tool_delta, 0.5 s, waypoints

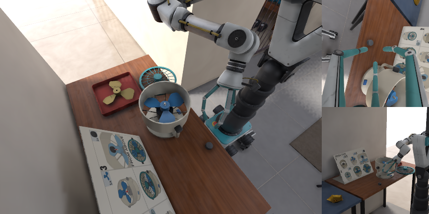R 206 530 267, -21 80 -57, -89 -40 -23, 55, tips 0 -34 200, 30 17 200, -29 17 199. Camera 1414, -1 84 54, 100 2 0

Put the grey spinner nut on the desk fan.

R492487526500500476499i500500500m500500500
